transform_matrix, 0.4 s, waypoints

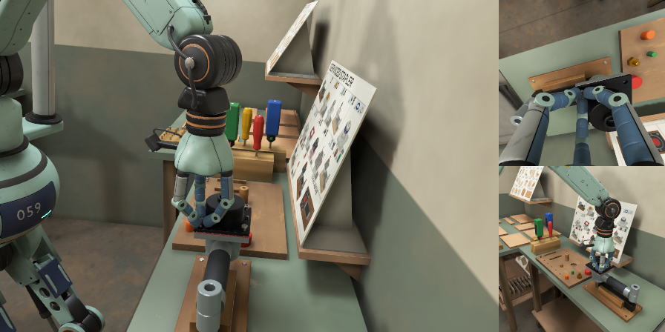R 515 -68 151, -1 0 -100, 47 88 -1, 6, tips 0 -10 146, 10 6 146, -9 6 146. Base. Camera 747 -571 466, -28 89 -37, 94 33 8
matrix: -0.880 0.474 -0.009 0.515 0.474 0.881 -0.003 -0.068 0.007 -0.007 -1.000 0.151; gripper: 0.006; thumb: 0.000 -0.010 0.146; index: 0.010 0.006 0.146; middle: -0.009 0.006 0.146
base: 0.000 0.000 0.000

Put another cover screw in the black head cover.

matrix: -0.880 0.474 -0.009 0.515 0.474 0.881 -0.003 -0.068 0.007 -0.007 -1.000 0.150; gripper: 0.000; thumb: 0.000 -0.006 0.144; index: 0.004 0.003 0.143; middle: -0.003 0.002 0.143
base: -0.001 0.000 0.000
